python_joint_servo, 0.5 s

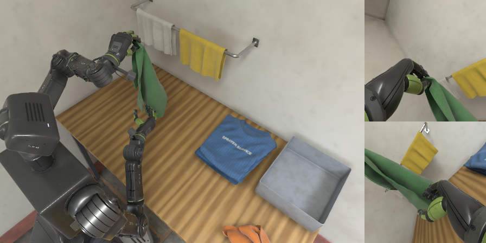R joints 13 1 -38 122 -13 -42 109, 470 86 1081, 41 91 2, 91 -41 1, 39, tips 15 20 125, 21 74 125, 4 74 125, -12 76 121, -28 77 109. L joints 111 25 -71 112 16 -112 69, 523 119 1383, 79 29 -53, -50 -18 -85, 0, tips 16 -45 121, 21 -61 126, 3 -59 125, -12 -53 121, -27 -55 110. Torso joints 433. Base. Camera 11 -575 1924, 48 43 -76, 67 -75 0
right.servo_j([0.223, 0.019, -0.670, 2.131, -0.229, -0.738, 1.897])
right.gripper.move(0.039)
right.move_thumb(0.015, 0.020, 0.125)
right.move_index(0.021, 0.074, 0.125)
right.move_middle(0.004, 0.074, 0.125)
right.move_ring(-0.012, 0.076, 0.121)
right.move_little(-0.028, 0.077, 0.109)
left.servo_j([1.936, 0.428, -1.238, 1.948, 0.285, -1.957, 1.209])
left.gripper.move(0.000)
left.move_thumb(0.016, -0.045, 0.121)
left.move_index(0.021, -0.061, 0.126)
left.move_middle(0.003, -0.059, 0.125)
left.move_ring(-0.012, -0.053, 0.121)
left.move_little(-0.027, -0.055, 0.110)
torso.move(0.433)
base.move(0.000, 0.000, 0.000)

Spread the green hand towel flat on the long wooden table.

right.servo_j([0.283, -0.013, -0.725, 2.039, -0.308, -0.729, 1.984])
right.gripper.move(0.040)
left.servo_j([1.937, 0.427, -1.238, 1.948, 0.285, -1.958, 1.209])
left.move_thumb(0.019, -0.071, 0.107)
left.move_index(0.020, -0.038, 0.116)
left.move_middle(0.004, -0.049, 0.121)
left.move_ring(-0.012, -0.054, 0.121)
